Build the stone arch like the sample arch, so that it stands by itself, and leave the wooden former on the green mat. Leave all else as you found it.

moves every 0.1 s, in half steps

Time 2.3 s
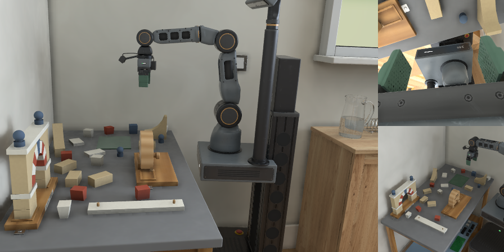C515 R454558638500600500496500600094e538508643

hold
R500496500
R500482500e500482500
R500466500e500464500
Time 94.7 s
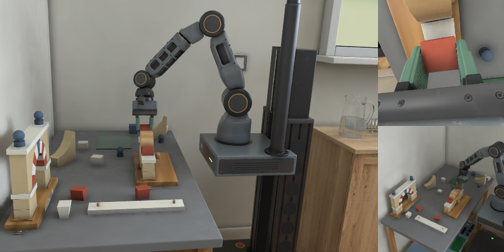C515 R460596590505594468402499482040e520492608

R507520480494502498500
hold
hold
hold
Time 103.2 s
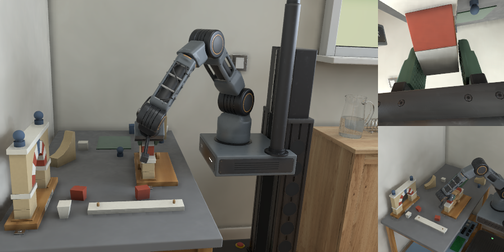C515 R468594554486561578402500482050e515509565

hold
hold
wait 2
R502478489
R505454473
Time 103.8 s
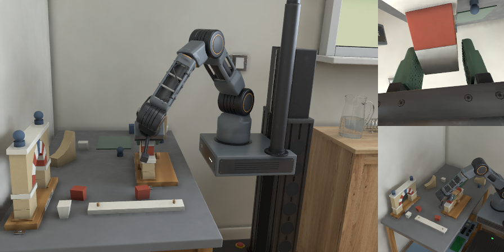C515 R468592553486561578402500482054e515509565

R507440461
R507444453497500500500
R504468435487496497500
R503498418474490493500
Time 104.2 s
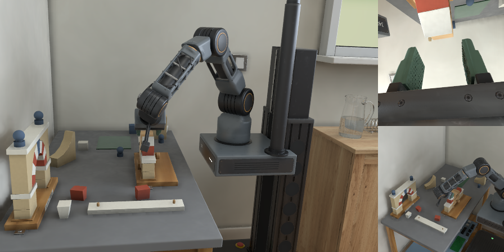C515 R469582542485564575402500481054e518508565

R501524413463484491500
R500538415454482489500
R499546419449482485500
R499554422451482483500
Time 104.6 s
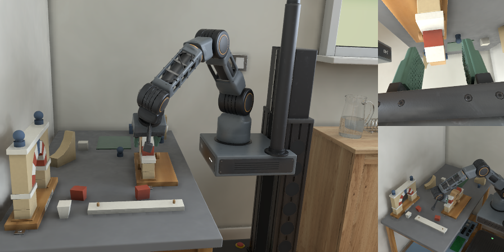C515 R469588525484585551405501469054e519509562

R499564425454482483500
R498574432458484484500
R497578455472490489500
R497578482
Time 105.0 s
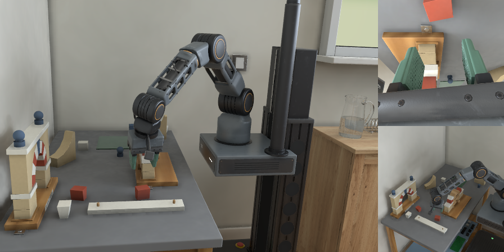C515 R469600512489596526409500460054e516513560

R498568499
R499554504
R499530504
hold
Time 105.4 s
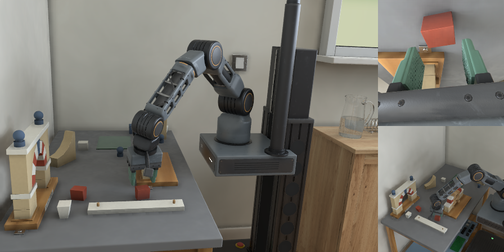C515 R468614511490597524409500459054e513518557

R499500502
hold
hold
hold
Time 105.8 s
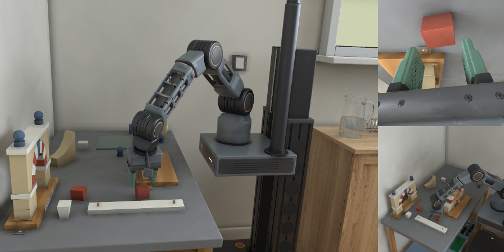C515 R468614511490597523409500459054e513518557

R499518502
R497538503
R498546506
R499538504
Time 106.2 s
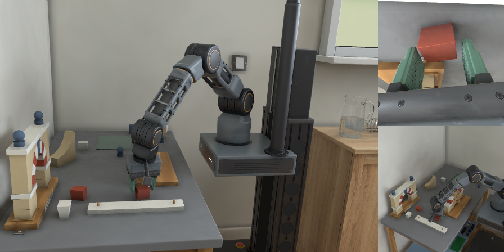C515 R468621512490597523409500459054e512521555

R499528504
R499522502499500502460
R499512502499500502460
R500506500500500500460
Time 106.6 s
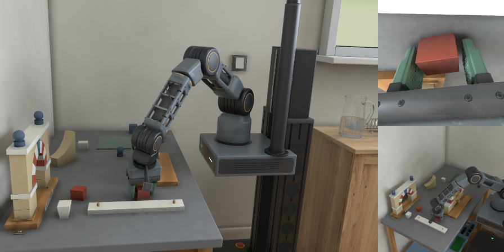C515 R468625512489597523409499459054e511523554

hold
hold
R500500500500500500460
R500500500500500500460
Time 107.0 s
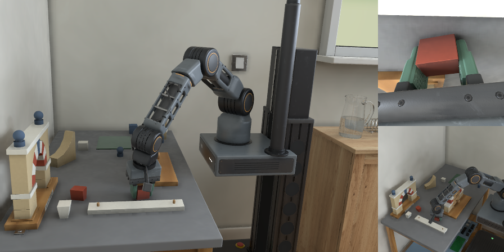C515 R468625512489597523409500459040e510524554

hold
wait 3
R500478503502500501500
R499452507506502502500
R500422521512506505500
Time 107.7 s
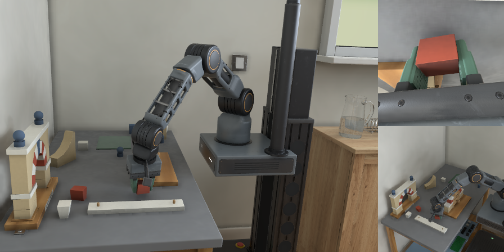C515 R468621513489596525409500459040e512521555

R498404538520508507500
R497396558528510511500
R496396574534512513500
R496400584538514514500
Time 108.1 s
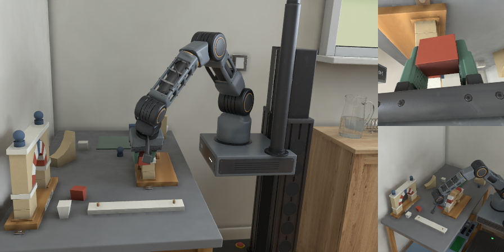C515 R467598526484588545406499467040e516511562

R495404591540514511500
R497410598540514511500
R497418601539514510500
R497436598535512509500
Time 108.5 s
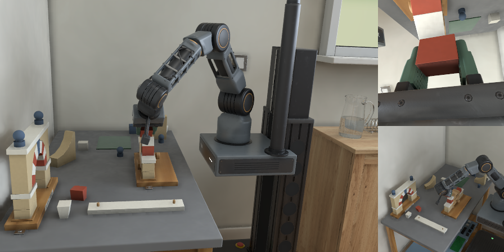C515 R467580546483571568403500476040e519504569

R498458591529510507500
R498496572523508504500
R501526551519506503500
R499542526511504502500
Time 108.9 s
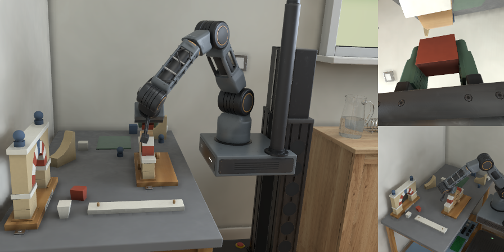C515 R466580559485559579402500481040e519502573

R501542508507502501500
R502526501
R501510498
hold
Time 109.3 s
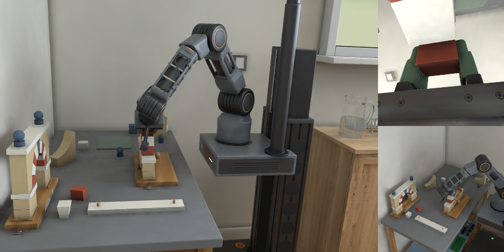C515 R466585560485558580402500482040e517504570

hold
R498508499
R500516497
R500518497
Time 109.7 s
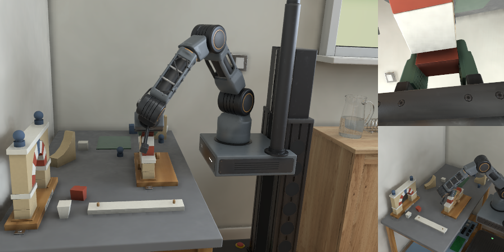C515 R466587559485558580402500482040e516505570

R501514498
R501510498
R501506498500500500514
hold
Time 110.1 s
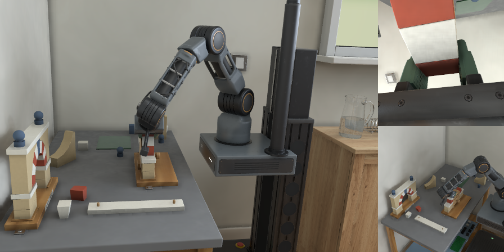C515 R467589559485558580402500482040e516506569

hold
hold
hold
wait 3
R503476484
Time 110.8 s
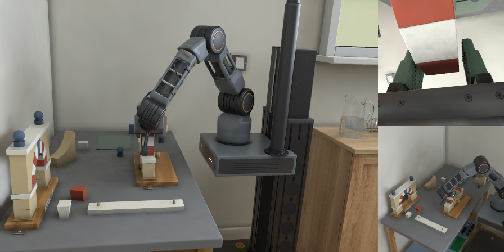C515 R467589559485558580402500482054e516506569

R503452466500498500500
R495442445497486500500
R478450431496472499500
R460472409496458499500
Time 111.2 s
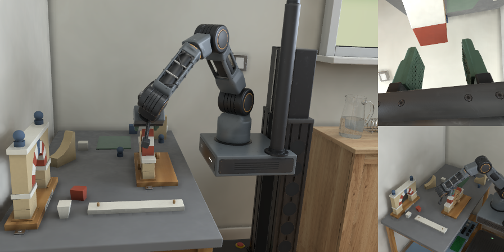C515 R465578549478559577404500472054e519505568

R446496392496448499500
R440516389495442496500
R442524396495438496500
R444528403494438498500
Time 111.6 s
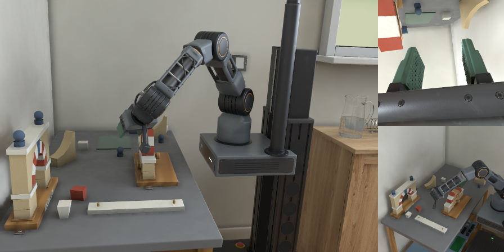C515 R453580527451562561422501437054e518512560

R445532404494438498500
R445536404494438495500
R447540406495438493500
R447542406497438495500
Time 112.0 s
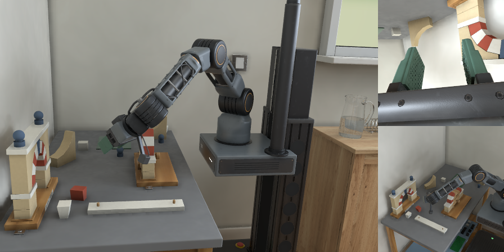C515 R442587507433566533456500410054e516518555

R446546407497438495500
R444554403498438493500
R443562405498440493500
R448568417498448496500
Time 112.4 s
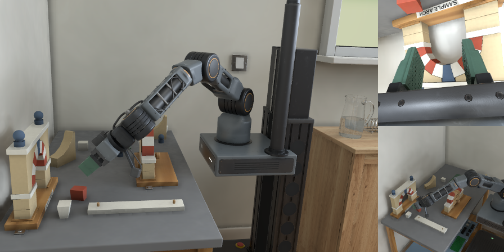C515 R431597487428569502498501400054e510530550

R455568436498458496500
R466564463497474497500
R478556483498488499500
R487534497
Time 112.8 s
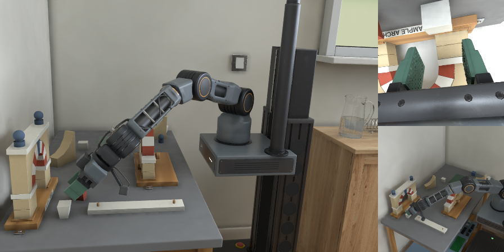C515 R424610477430571488518500402054e505544548

hold
hold
R502502501
R500504500
